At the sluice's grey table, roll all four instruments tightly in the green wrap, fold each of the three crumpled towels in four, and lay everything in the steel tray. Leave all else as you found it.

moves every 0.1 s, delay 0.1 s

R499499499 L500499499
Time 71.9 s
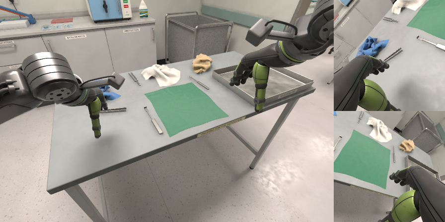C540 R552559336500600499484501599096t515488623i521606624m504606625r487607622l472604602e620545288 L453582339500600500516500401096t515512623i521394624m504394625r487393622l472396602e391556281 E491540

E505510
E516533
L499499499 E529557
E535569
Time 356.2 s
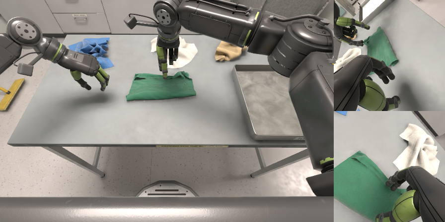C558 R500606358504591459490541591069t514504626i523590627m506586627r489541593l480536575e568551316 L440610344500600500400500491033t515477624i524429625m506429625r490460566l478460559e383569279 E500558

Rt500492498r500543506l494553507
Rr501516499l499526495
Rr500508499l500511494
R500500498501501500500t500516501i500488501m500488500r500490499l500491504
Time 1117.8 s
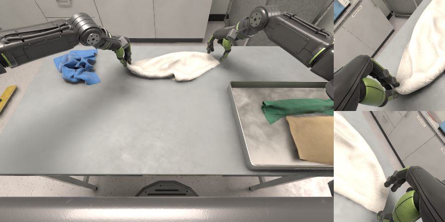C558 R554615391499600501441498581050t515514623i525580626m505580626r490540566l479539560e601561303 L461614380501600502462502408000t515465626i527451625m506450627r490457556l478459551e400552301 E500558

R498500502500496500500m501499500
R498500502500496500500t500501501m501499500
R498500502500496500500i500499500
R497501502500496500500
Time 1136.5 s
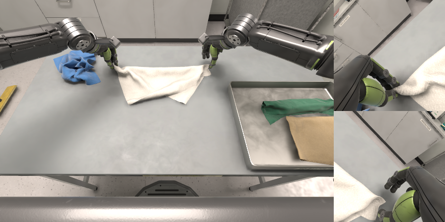C558 R545615382500600500480500598042t515518624i524575625m506576625r490540566l478539560e603555302 L447616379500600500485500401000t515465626i527451625m506450627r490457556l478459551e396550297 E500558

R504476499e502487499 Le501500501
R502481499e501494499
R501489499e500496500
hold
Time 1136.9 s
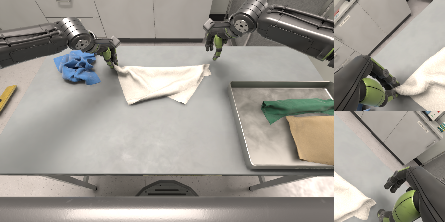C558 R547605382500600500480499598042t515518624i524575625m506576625r490540566l478539560e605551301 L447616379500600500485500401000t515465626i527451625m506450627r490457556l478459551e396550297 E500558

hold
hold
hold
R498498496500502500500
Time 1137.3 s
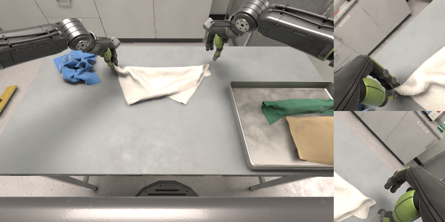C558 R547605382500600500480500598042t515518624i524575625m506576625r490540566l478539560e605551301 L447616379500600500485500401000t515465626i527451625m506450627r490457556l478459551e396550297 E500558

R495498492500504500500
R491497486500507500500
R488496480500510500500
R484496474500512500500
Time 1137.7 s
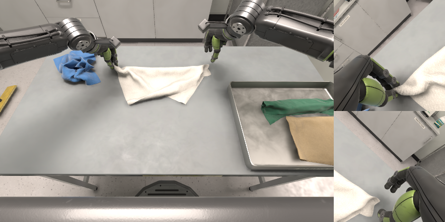C558 R545605379500600500485500599042t515518624i524575625m506576625r490540566l478539560e605550301 L447616379500600500485500401000t515465626i527451625m506450627r490457556l478459551e396550297 E500558

R482496471500514500500
R481497470500514500500
R481498470499514500500e488495507
R482502471499514500500
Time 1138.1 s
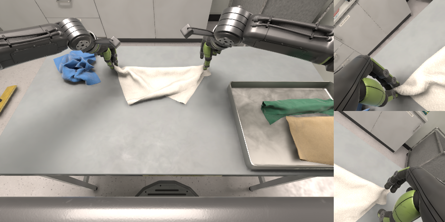C558 R536603365500600501508499600042t515518624i524575625m506576625r490540566l478539560e603550302 L447616379500600500486500401000t515465626i527451625m506450627r490457556l478459551e396550297 E500558

R483505474500514500500
R484510475499513500500
R484513477499512500500
R485515478500511500500
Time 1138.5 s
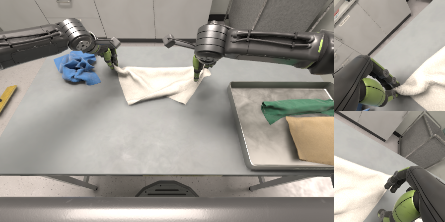C558 R529607354500600500528500596042t515518624i524575625m506576625r490540566l478539560e597550306 L447616379500600500486500401000t515465626i527451625m506450627r490457556l478459551e396550297 E500558

R485515478500511500500
R487513480500510500500
R489511484500509500500e483507507
R493508488500506500500
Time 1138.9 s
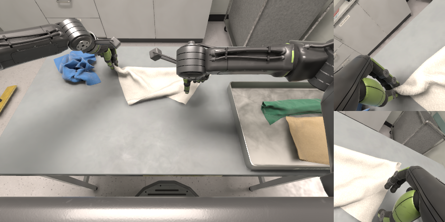C558 R523613346500600501543499590042t515518624i524575625m506576625r490540566l478539560e589555310 L447616379500600500485500401000t515465626i527451625m506450627r490457556l478459551e396550297 E500558

R496504492500504500500
hold
R500500498
hold
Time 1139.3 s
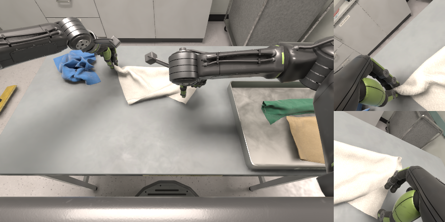C558 R521614343500600501548499588042t515518624i524575625m506576625r490540566l478539560e585556312 L447616379500600500485500401000t515465626i527451625m506450627r490457556l478459551e396550297 E500558

hold
R501501500
R502503500500501500500
R503507500
R503510500500502500500
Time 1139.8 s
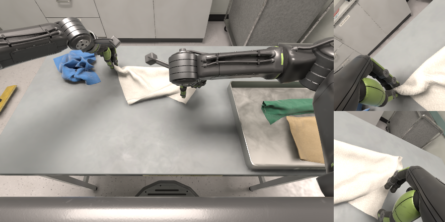C558 R521615343500600501548499588042t515518624i524575625m506576625r490540566l478539560e585557312 L447616379500600500486500401000t515465626i527451625m506450627r490457556l478459551e396550297 E500558

R503511501500502500500
R502510501
R501508499500501500500
R501506499
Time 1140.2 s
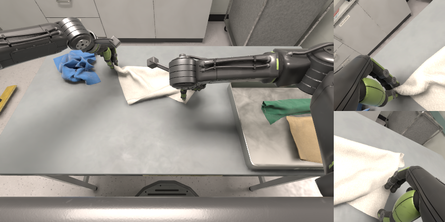C558 R522620344500600501550499587042t515518624i524575625m506576625r490540566l478539560e585560311 L447616379500600500485500401000t515465626i527451625m506450627r490457556l478459551e396550297 E500558

R501503499
R501502499
R500502499
R501503500
